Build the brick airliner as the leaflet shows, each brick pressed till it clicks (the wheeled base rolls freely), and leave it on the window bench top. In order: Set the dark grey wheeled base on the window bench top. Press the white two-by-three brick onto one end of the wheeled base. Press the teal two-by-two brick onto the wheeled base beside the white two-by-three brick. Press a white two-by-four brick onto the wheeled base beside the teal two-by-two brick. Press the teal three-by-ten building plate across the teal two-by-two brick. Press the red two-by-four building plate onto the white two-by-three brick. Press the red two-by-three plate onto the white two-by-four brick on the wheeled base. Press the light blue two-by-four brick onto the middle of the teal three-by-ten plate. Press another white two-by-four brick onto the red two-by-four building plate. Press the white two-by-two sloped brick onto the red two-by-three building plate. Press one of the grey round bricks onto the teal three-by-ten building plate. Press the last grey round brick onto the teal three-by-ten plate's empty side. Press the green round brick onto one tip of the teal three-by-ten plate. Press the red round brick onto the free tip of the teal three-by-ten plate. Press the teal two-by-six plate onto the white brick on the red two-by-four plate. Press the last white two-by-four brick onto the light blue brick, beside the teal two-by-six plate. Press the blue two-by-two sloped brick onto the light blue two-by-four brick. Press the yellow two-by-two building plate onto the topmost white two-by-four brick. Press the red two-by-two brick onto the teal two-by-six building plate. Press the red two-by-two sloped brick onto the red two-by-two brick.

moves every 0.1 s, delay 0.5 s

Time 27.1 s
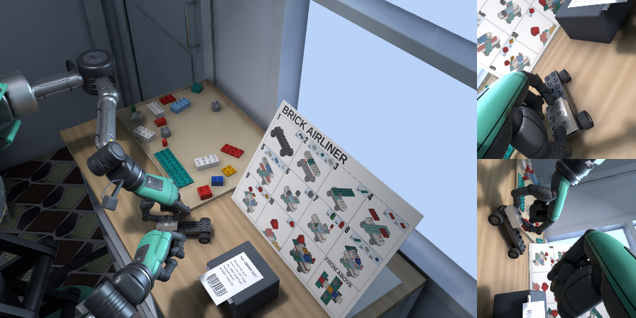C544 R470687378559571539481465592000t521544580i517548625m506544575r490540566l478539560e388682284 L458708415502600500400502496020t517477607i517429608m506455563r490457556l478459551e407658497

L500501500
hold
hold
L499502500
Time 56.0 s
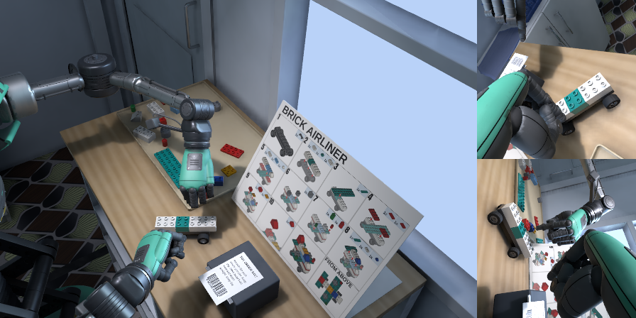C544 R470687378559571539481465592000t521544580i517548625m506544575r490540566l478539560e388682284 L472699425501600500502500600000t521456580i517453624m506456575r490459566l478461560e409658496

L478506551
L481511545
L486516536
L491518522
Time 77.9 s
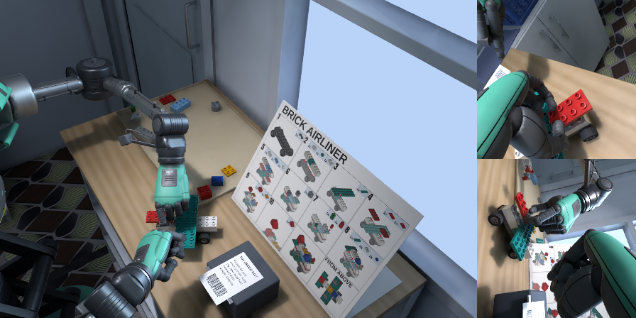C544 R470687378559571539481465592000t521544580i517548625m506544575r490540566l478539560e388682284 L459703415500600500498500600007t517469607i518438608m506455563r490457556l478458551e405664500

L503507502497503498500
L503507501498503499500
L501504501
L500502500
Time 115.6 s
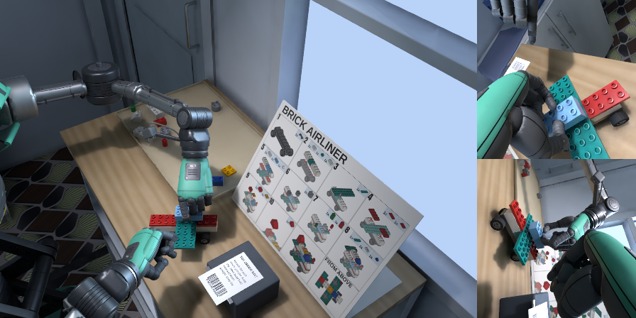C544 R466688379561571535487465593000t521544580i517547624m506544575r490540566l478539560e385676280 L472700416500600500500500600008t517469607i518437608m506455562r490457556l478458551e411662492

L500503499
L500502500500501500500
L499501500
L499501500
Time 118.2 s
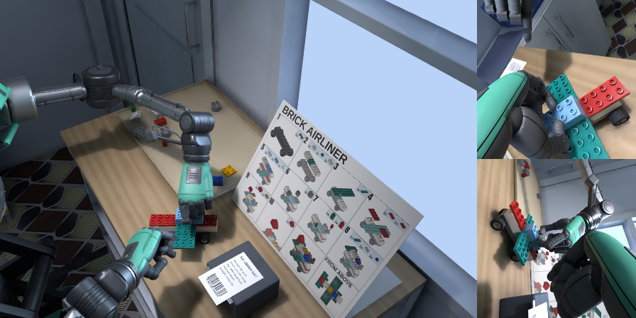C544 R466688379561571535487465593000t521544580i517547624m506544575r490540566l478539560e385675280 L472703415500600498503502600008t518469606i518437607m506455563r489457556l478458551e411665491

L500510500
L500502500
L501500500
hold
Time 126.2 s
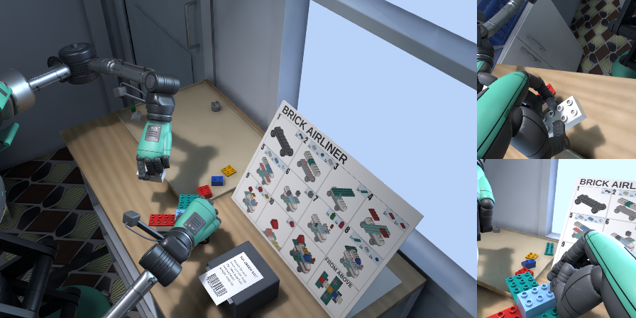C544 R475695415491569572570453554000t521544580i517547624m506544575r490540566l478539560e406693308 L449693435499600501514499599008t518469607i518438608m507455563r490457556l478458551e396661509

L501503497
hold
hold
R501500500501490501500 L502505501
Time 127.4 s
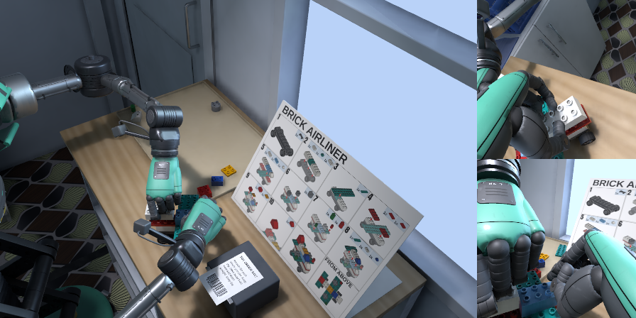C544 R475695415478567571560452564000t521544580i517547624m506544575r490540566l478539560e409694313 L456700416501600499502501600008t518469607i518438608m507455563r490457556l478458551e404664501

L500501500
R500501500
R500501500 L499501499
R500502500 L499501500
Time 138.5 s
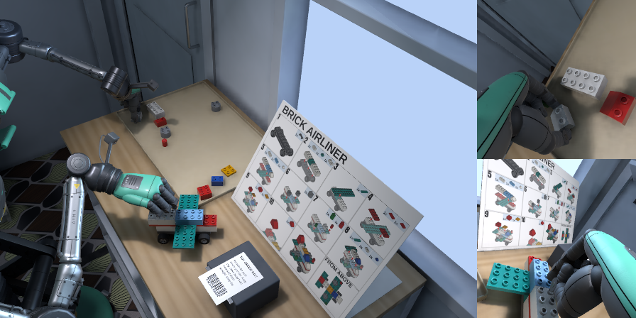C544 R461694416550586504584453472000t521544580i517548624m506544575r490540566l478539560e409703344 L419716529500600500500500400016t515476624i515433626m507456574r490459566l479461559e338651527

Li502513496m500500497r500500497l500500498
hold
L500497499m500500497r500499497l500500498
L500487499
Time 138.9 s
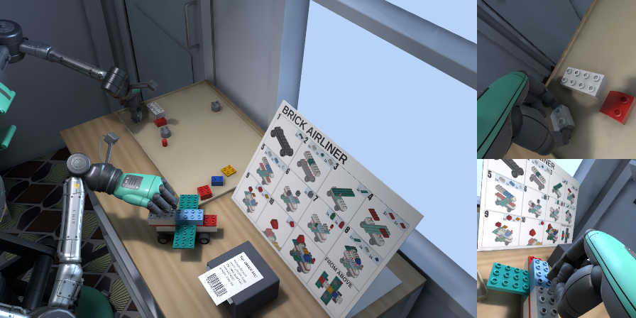C544 R461694416550586504584453472000t521544580i517548624m506544575r490540566l478539560e409703344 L419716529500600500500500400015t515475624i515434625m507456570r490459562l479460556e338651527

L502476497501502501500m500500497l500499498
L508466487500511501500
L514463475500520500500m500499498r500499499e502503500
L520468465500528500500
L524476458499534500500
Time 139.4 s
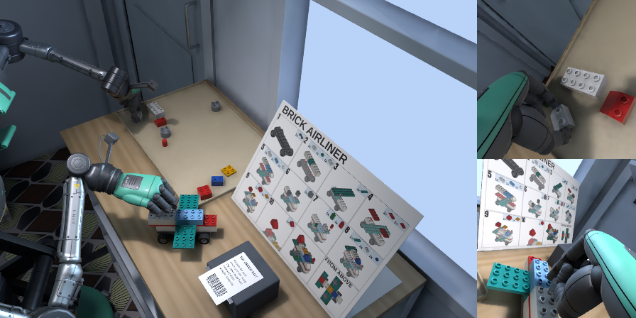C544 R461694416550586504584453472000t521544580i517548624m506544575r490540566l478539560e409703344 L419716529500600500500500400015t515475624i516434625m507456566r490459558l479460553e338651527

L526483455499536500500
L526488454499537500500
L526492454499537500500
L525494454499537499500
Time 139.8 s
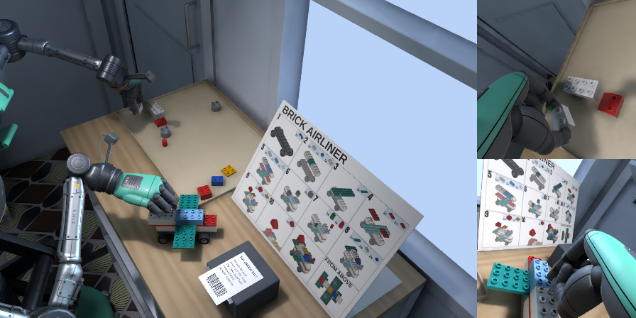C544 R461694416550586504584453472000t521544580i517548624m506544575r490540566l478539560e409703344 L423701522500600501481501402015t515475624i516434625m507455563r490458557l478459551e339652527

L525496454499537499500
L526498454499536500500
L526499455499536500500
L526500455498537499500
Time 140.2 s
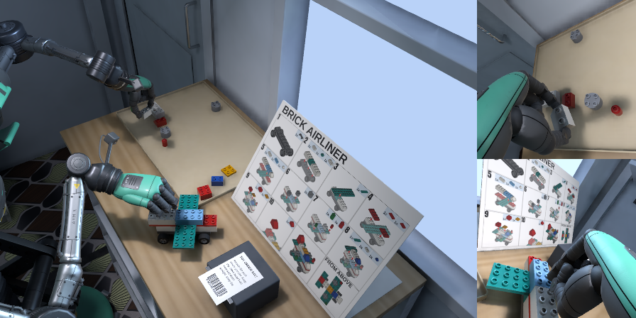C544 R461694416550586504584453472000t521544580i517548624m506544575r490540566l478539560e410703344 L433695505499600500440500420016t515475624i516434625m507455562r490458556l478459551e343652527

L526500455498537499500
L526500454499536500500e535503494
L526500454499536500500
L527500455499537500500t502486497r499499499
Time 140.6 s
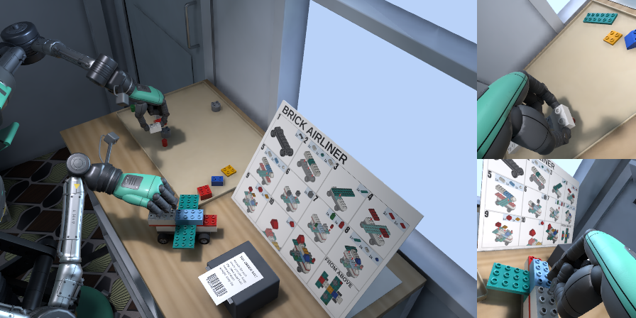C544 R461694416550586504584453472000t521544580i517548624m506544575r490540566l478539560e410703344 L445693484499600501405499468016t515475624i516434625m507455562r490458556l478459551e355654527

L526501455498537500500
L526501455498536500500
L526501454499536499500
L527501454499537499500
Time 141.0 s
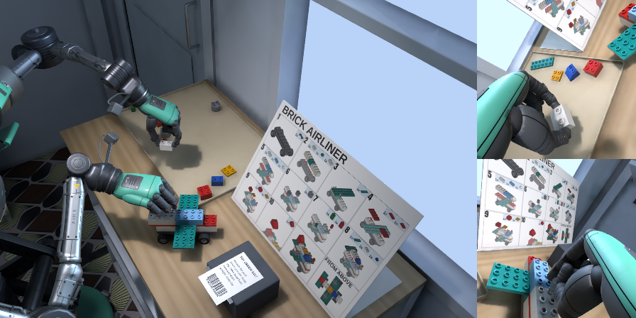C544 R461694416550586504584453472000t521544580i517548624m506544575r490540566l478539560e410704344 L456693465499600501402499521016t515475624i516434625m507455562r490458556l478459551e370656524

L527501455499537500500
L526500456499536500500
L523499458499533499500e541500449
L521500463499530499500e534497448
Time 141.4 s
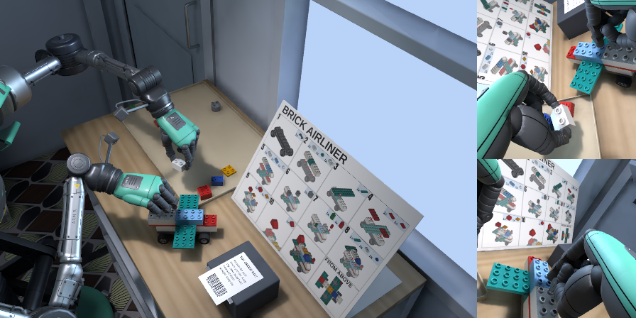C544 R461694416550586504584453472000t521544580i517548624m506544575r490540566l478539560e410703344 L467693446499600501426499568016t516475624i516434625m507455562r490457556l478459551e390659515

L515504473500522499500e524498457
L510508482500515499500e514501469
L505507492500507499500
hold
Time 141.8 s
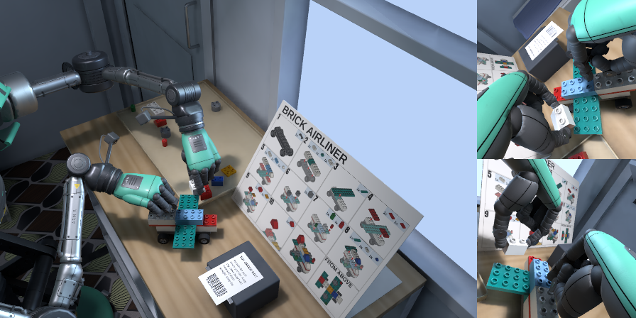C544 R461694416550586504584453472000t521544580i517548624m506544575r490540566l478539560e410703344 L478693427498600500471499596016t516475624i516434625m507455562r489457556l478459551e409661495

hold
hold
R500500501 L499504499501500498500
R501500502 L499509497502500498500
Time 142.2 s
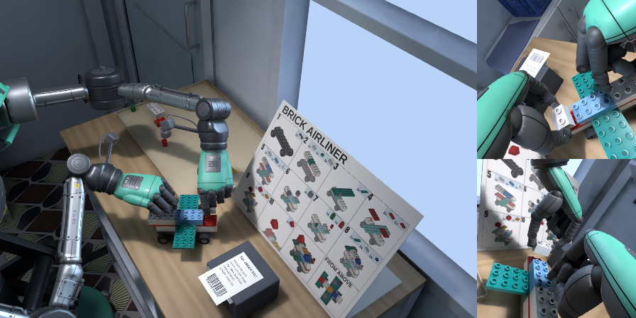C544 R461694416550586504584453472000t521544580i517548624m506544575r490540566l478539560e410703344 L484695416499600500500500600016t516475624i516434625m507455562r489457556l478459551e416660481

R501501502 L499511498
R500501501 L499510499
R499502500 L498507500500500499500
R499502500 L498503500
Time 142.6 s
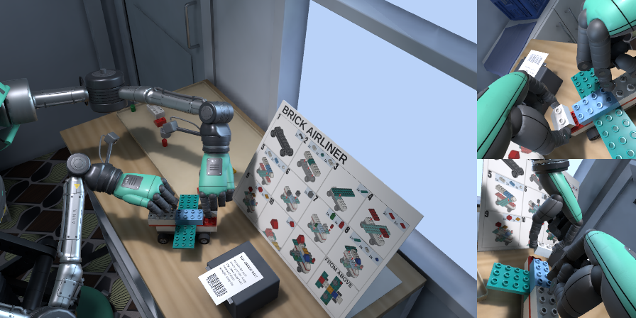C544 R461694416550586504584453472000t521544580i517548624m506544575r490540566l478539560e410703344 L484696416500600500500500600016t516475624i516434625m507455562r489457556l478459551e416661481

R500503499 L498501500
R500503499 L499501500
R500502500 L500502500
R500502500
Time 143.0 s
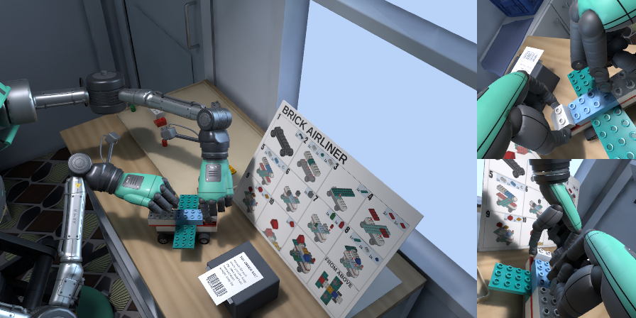C544 R462695417550586504584453472000t521544580i517548624m506544575r490540566l478539560e409704345 L483700415501600502500498600016t516475624i516434625m507455562r489457556l478459551e416663482

R499502500 L500501500
R499502500
R499502500
R500503500 L500500501
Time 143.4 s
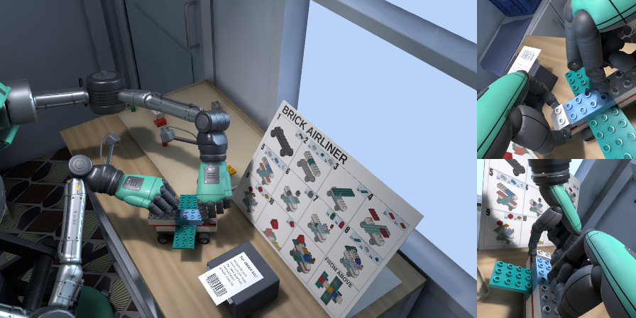C544 R462696417550586504584453472000t521544580i517548624m506544575r490540566l478539560e409704344 L483701415502600502500498600016t516475624i516434625m507455562r489457556l478459551e415663482

hold
R500502500 L500500500
hold
hold
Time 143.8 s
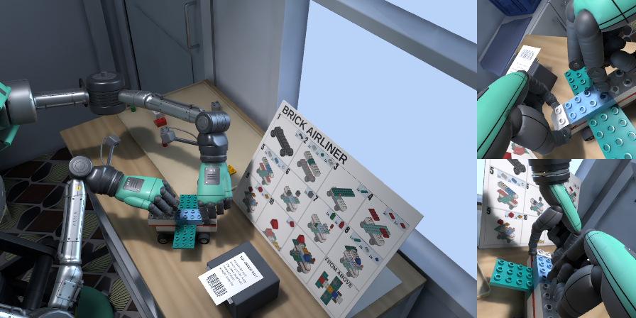C544 R462697417550586504584453472000t521544580i517548624m506544575r490540566l478539560e409704344 L483702415502600502500498600016t516475624i516434625m507455562r489457556l478459551e415663482

hold
R500503499 L499501500t502479493i502519494
R501506499 L499502500t502477493i503521494
R500506500i499503501 L500505500
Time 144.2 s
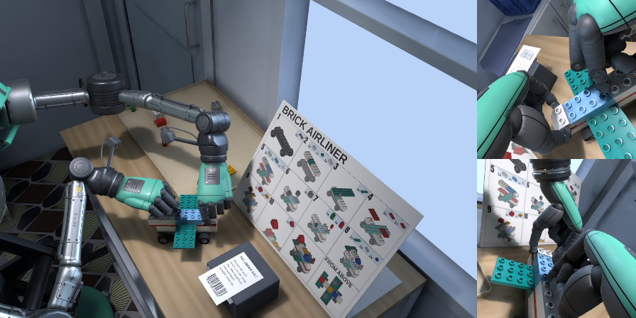C544 R462698417550587504584453472000t521544580i517548624m506544575r490540566l478539560e408705344 L483702415502600502500498600016t516475624i516434625m507455562r489457556l478459551e416663482

R501506500 L500508500i504522493
R502507499499500501500i499503501 L500511500
R503508499 L500513500
Ri500501501 L501511500
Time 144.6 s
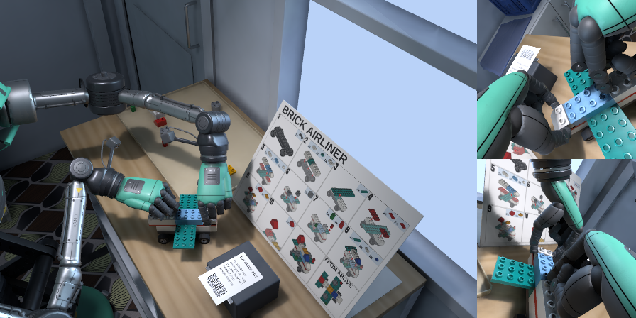C544 R462699417550586504584453472000t521544580i517548624m506544575r490540566l478539560e408705343 L483702415502600502500498600015t516474624i515434625m507455562r489457556l478459551e415663482

hold
R504506498i500498499 L500505500
R503502498i501495498 L500500500
R503499499e504496499 L501499500
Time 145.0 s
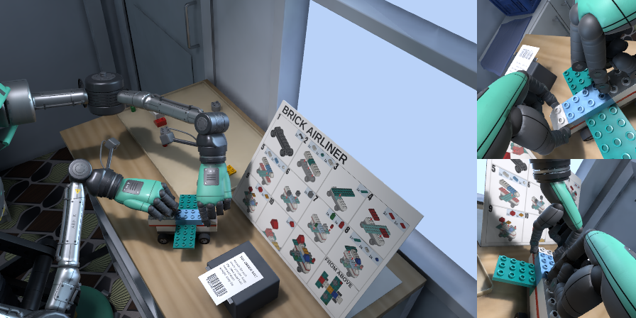C544 R461699417551586504583452473000t521544580i517550625m506544575r490540566l478539560e408705343 L483703415503600502500498600015t515474624i516434625m507455562r489457556l478459551e415664482

R502496499i500498499
R500495500i500498499
Ri500498499
Ri500499500
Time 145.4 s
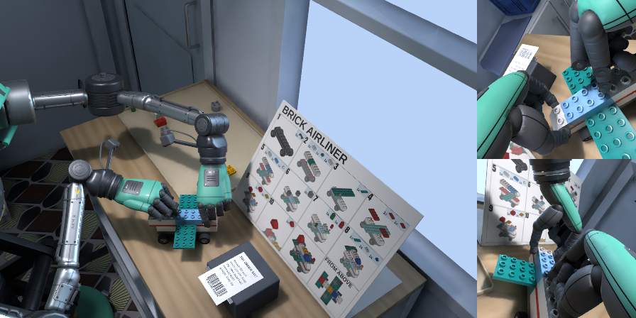C544 R461699417551586504583452473000t521544580i517548625m506544575r490540566l478539560e408705343 L483703415503600502500498600015t515475624i516434625m507455562r489457556l478459551e415664482

hold
Ri500502501
hold
Ri500502501
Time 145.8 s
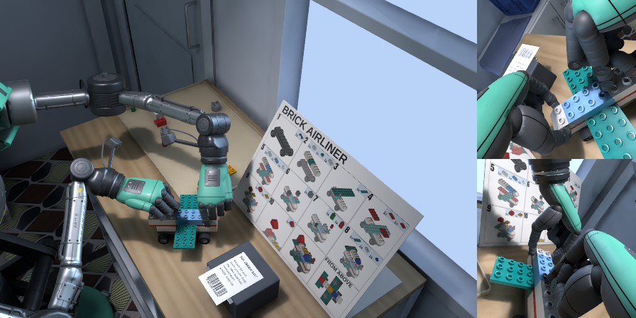C544 R462698416550587504584453473000t521543580i518545623m506544575r490540566l478539560e409704343 L483703415502600502500498600015t516475624i516434625m507455562r489457556l478459551e415664482

R500497499501498500500i499502501 Lt501488497i501511497
R501493497503494500500i499502501 Lt500501500i500501500
R503492494506489501500 Li500499500
R504495491509483501500 L500499500t500502500i500499500
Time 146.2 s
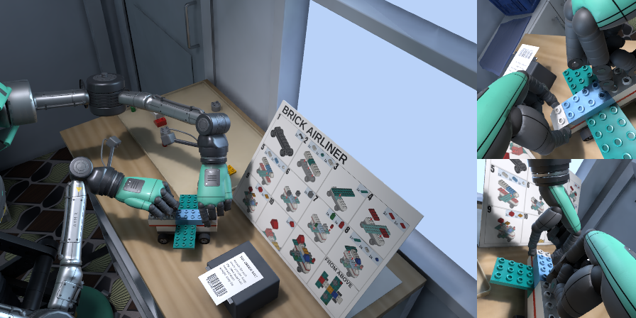C544 R462698416550587504584453473000t521544580i518545624m506544575r490540566l478539560e409704344 L483703415502600502500498600015t516475624i516434625m507455562r489457556l478459551e415664482

R505498488512479502500 L499493501t500502500i500498500
R505500487513475503500 L499481501t500502500i500498500
R506500487514474504500 L495473511500493500500t500506500i500492500m500501504r500501504l500500502e495486515
R506502487514473505500 L488473528500483501500t500504500m500502507l500501503e483487537
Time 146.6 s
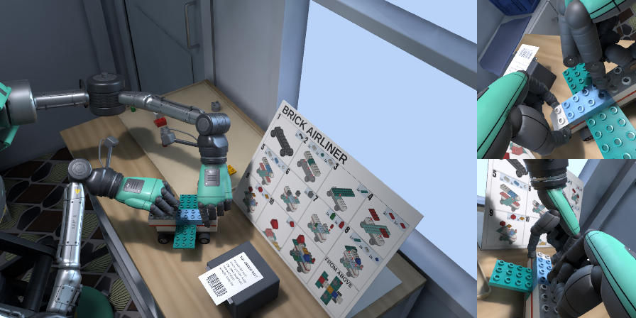C544 R462696416549586509585454476000t521544580i517547624m506544575r490540566l478539560e409704342 L483703415502600502500498600017t516476624i516433625m507455562r489457556l478459551e415664482

R506504489513474506500 L482479545500473501500i499495500m500502508r500502507l501502506e469492554
R506507490512477506500 L477488554499467501500m499501507r500500504e458496559
R507509492510482506500 L476493558499465500500t499500500m499500505r500499503l500500503e450495556
R505514493507487504500 L475498559500464501500r500500502l500500502
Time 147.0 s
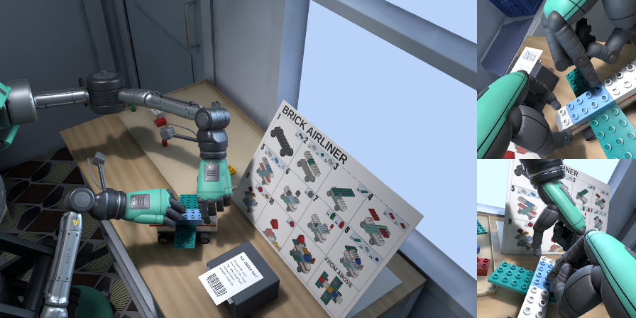C544 R464695412536583541592460500000t521544580i517547624m506544575r490540566l478539560e401706319 L482696417502600502497498600022t516479624i516429626m507455563r490457556l478459551e415661484

R503512495504492502500 L475500559500464501500m500499502r500500502l500500502
L475500559500464501500
L475500560500463500500r500501501
L475501560500463500500r500501501
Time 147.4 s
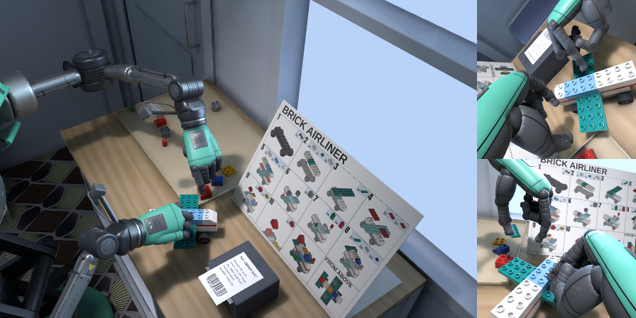C544 R466697409512577563591466524000t521544580i517547624m506544575r490540566l478539560e396700303 L474690438501600502454499589026t516482624i515424626m506457572r490458563l478460557e398658508

R500501500 L475503559500464501500
L476505559500464501500r500501501
L476509559500464500500
L476513558500465500500
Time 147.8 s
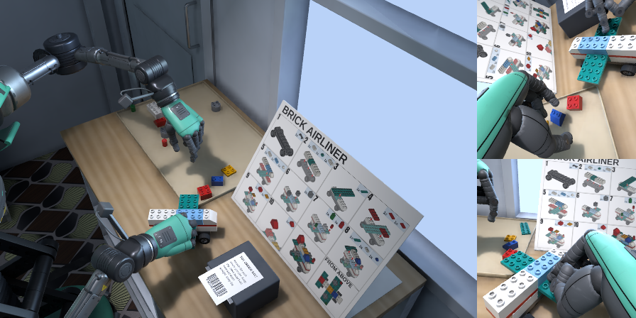C544 R467700407506574567589466529000t521544580i517547624m506544575r490540566l478539560e395699301 L463690463500600501415499553027t515482624i515424626m506456574r490459565l478461559e374656523

L478519553500468500500
L482526545500472501500
L487529532500480501500
L493528518501489500500
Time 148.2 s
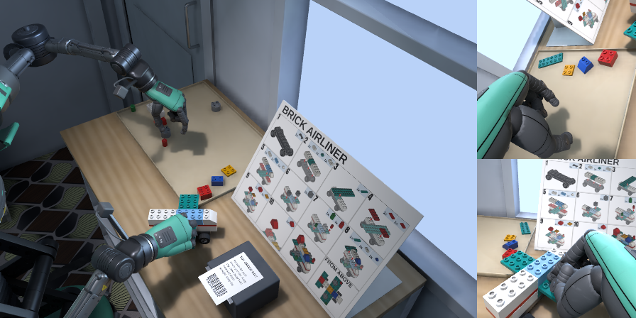C544 R467701407506574566589466529000t521544580i517547624m506544575r490540566l478539560e395699301 L454692485500600500401500510027t515482624i515424626m506456574r490460566l478461559e358654527

L497520507501495500500e498505501
R500499500 L499510501e500504500
hold
hold
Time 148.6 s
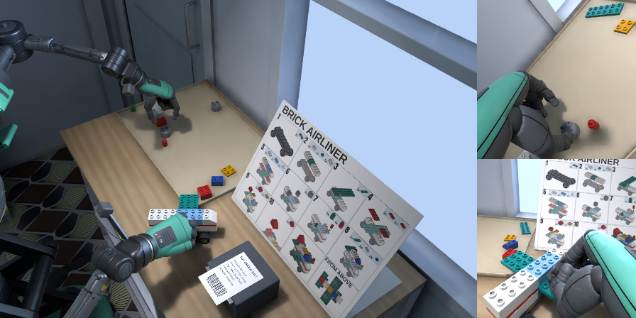C544 R467701407507574566589466529000t521544580i517547624m506544575r490540566l478539560e395699301 L445702507500600499407500464027t515482624i515424626m506456574r490460566l478461559e341652527

hold
L500499500
hold
L500499500
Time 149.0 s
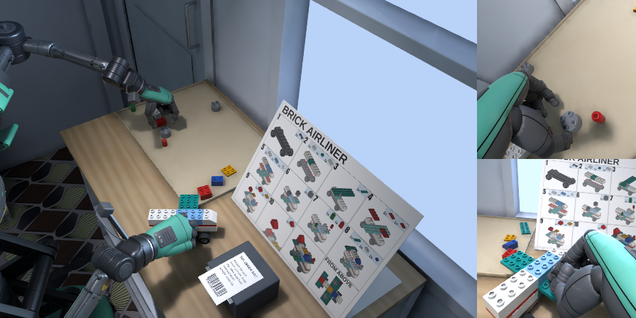C544 R467701407507575566589466529000t521544580i517547624m506544575r490540566l478539560e395699301 L444708509500600500408500460027t515482624i515424626m506456574r490460566l478461559e340652527

L500499500
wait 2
L500508500
L500516500
L500518499
L500515500
L500509500
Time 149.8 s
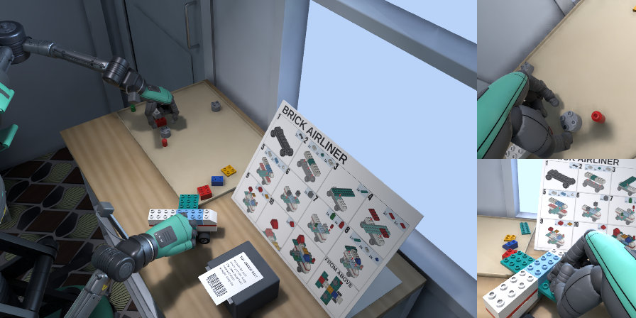C544 R467700407507574566589466529000t521544580i517547624m506544575r490540566l478539560e395699301 L444707509500600500408500460027t515482624i515424626m506456574r490460566l478461559e340652527

L500503500
hold
hold
Lt500495500i500506500
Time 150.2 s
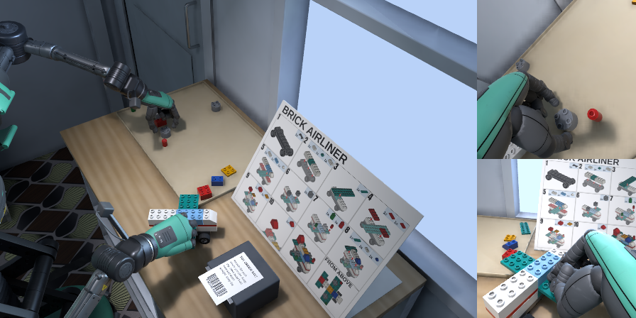C544 R467700407507575566589466529000t521544580i517547624m506544575r490540566l478539560e395699301 L444713509500600500408500460027t515482624i515424626m506456574r490460566l478461559e341653527

hold
Li500506500
Lt500496500i500506500
Lt500496500i500506500
Lt500496500i500506500
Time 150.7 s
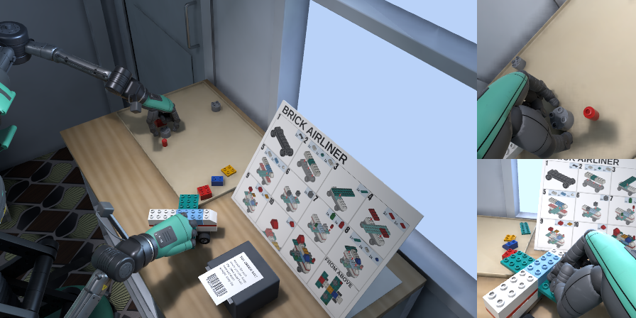C544 R467700407507574566589466529000t521544580i517547624m506544575r490540566l478539560e395699301 L444715509500600500408500460026t515482624i515424626m506456574r490460566l478461559e342653527

Lt500498500i500504499
Lt501493498i501509497m500500498r500500498l501500499
Lt501487497i502514496m500500497r500500497l501500497
Lt501485496i502514496
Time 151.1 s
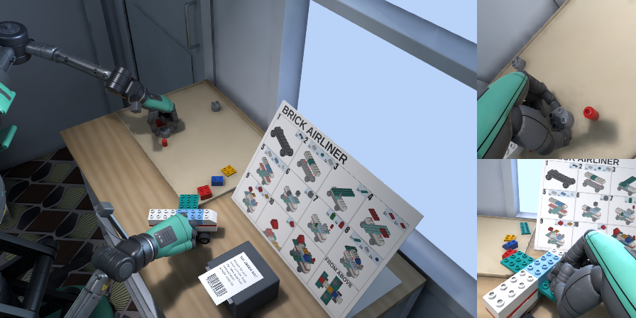C544 R467700407507574566589466529000t521544580i517547624m506544575r490540566l478539560e395699301 L444715509500600500408500460018t515476624i515431626m506456574r490460566l478461559e342653527

Lt501484496i502514496m500500497r500500497
Lm500500497r500500497l501499498
Lm500500497l501499498
Lm500500497r500500497l500499498
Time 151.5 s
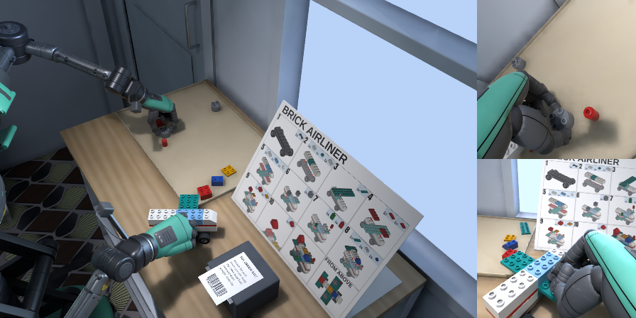C544 R467700407507574566589466529000t521544580i517547624m506544575r490540566l478539560e395699301 L444715509500600500408500460016t515476624i515434625m506456573r490460564l479461558e342653527

hold
L500499500m500500497r500499497l500500498
L500492500
L500481499m500500497r500499498l500499498
L501470493500501500500
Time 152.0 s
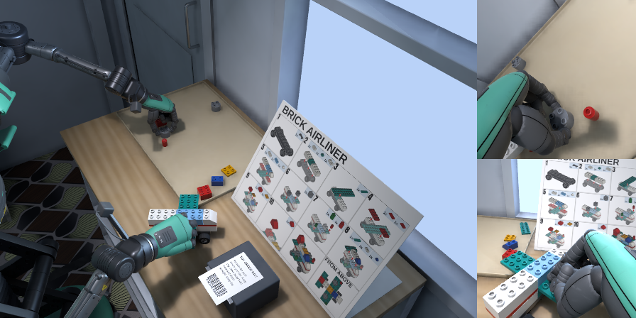C544 R467700407507574566589466529000t521544580i517547624m506544575r490540566l478539560e395699301 L444715509500600500408500460015t515475624i515434625m506456569r490460561l479460555e342653527

L504462484500503500500
L509461471500505500500m500499498r500499499l500500499
L512467457500506500500
L515476447500507500500
L516484443500508500500r500499499
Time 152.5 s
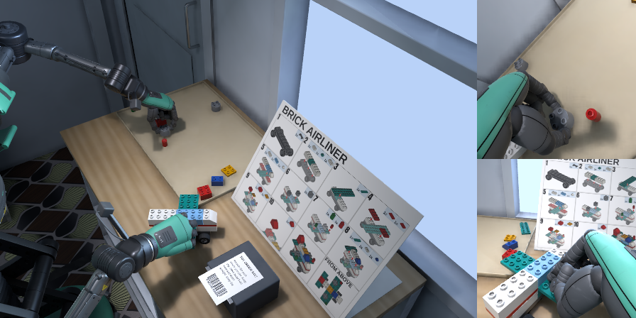C544 R467700407507574566589466529000t521544580i517547624m506544575r490540566l478539560e395699301 L445710508500600500408500460015t515475624i515434625m506456565r490459558l478459552e341652527

L516490441500508500500e548504494
L516494440500508500500e550502490
L517496440500509500500
L517500440499509500500
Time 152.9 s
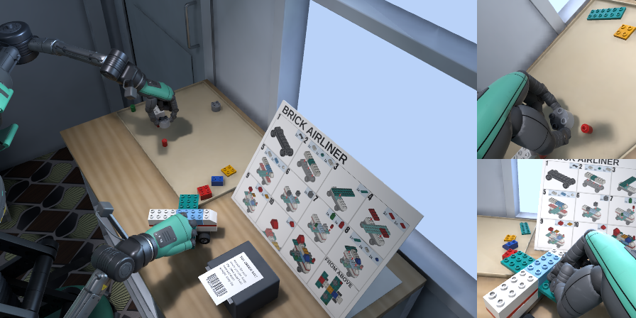C544 R467700407507575566589466529000t521544580i517547624m506544575r490540566l478539560e395699301 L448696497500600500406500466016t515475624i515434625m506455563r490459557l478459551e347653527

L517500441499509500500
L516500441500508500500
L515499443500508499500e544500470
L514499447499508499500e538498469
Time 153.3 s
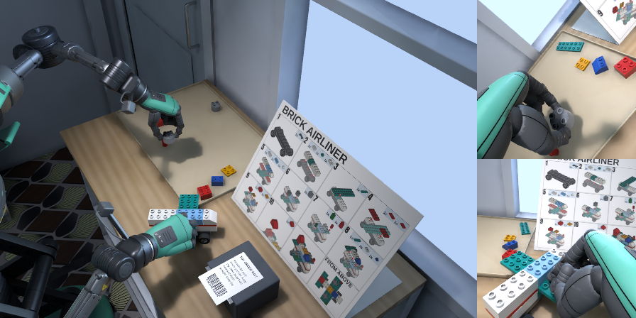C544 R467700407507575566589466529000t521544580i517547624m506544575r490540566l478539560e395699301 L455691469500600500402500479016t515475624i515434625m506455562r490458556l478459551e373656523

L511502458499506500500e529500473
L508507471500504500500e519503481
L504508484
L501504494499501499500
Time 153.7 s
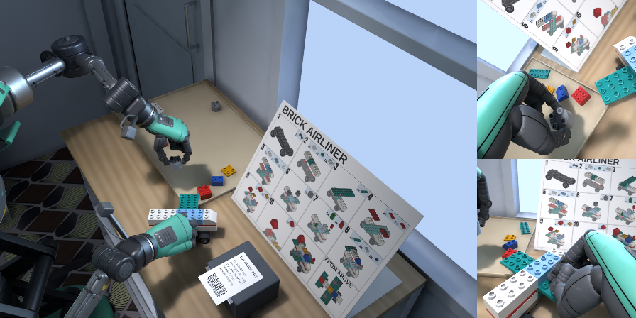C544 R467700407507575566589466529000t521544580i517547624m506544575r490540566l478539560e395699301 L463691444500600500400500491016t515475624i515434625m506455562r490458556l478459551e394657512

hold
hold
hold
hold
